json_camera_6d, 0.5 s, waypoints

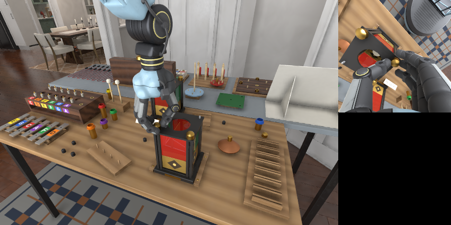R -37 31 568, 3 85 53, -95 19 -25, 20, tips 0 -21 176, 30 11 176, 0 22 179, -30 12 176. Base. Camera 541, -4 -85 -53
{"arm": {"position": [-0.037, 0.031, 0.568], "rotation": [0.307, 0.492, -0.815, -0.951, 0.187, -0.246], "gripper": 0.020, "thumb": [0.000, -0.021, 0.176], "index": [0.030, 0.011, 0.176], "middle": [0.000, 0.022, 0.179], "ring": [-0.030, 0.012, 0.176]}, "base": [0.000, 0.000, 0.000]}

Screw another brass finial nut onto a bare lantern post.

{"arm": {"position": [-0.037, 0.032, 0.569], "rotation": [0.307, 0.492, -0.814, -0.951, 0.187, -0.245], "gripper": 0.005, "thumb": [0.000, -0.016, 0.174], "index": [0.030, 0.012, 0.177], "middle": [0.000, 0.012, 0.176], "ring": [-0.030, 0.013, 0.177]}, "base": [0.000, 0.000, 0.000]}
